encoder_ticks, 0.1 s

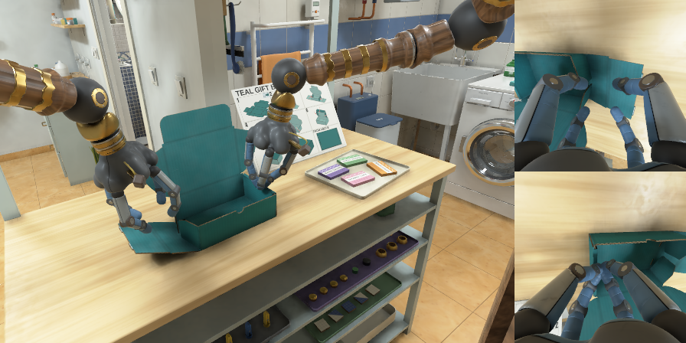R joints 55 54 -113 103 48 -66 12, 585 -118 954, 14 21 -97, 66 71 24, 0, tips 0 -4 178, 11 3 180, 0 11 180, -10 3 179. L joints 51 70 -120 97 74 -51 8, 606 174 966, 1 -28 -96, -72 66 -20, 69, tips 0 44 179, 44 0 179, 0 -44 179, -44 0 179. Torso joints 624. Base. Camera -68 329 1377, 75 -49 -44, -57 -82 -4
2674,2659,765,3225,2595,1296,2190,0,0,-4,178,11,3,180,0,11,180,-10,3,179,2630,2844,687,3151,2895,1463,2135,69,0,44,179,44,0,179,0,-44,179,-44,0,179,624,0,0,2048

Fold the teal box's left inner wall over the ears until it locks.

2670,2654,763,3210,2598,1304,2183,0,0,17,163,-25,0,153,0,-25,154,23,1,154,2712,2844,686,3131,2993,1491,1982,69,0,44,179,45,0,179,0,-44,179,-45,0,179,623,0,0,2048
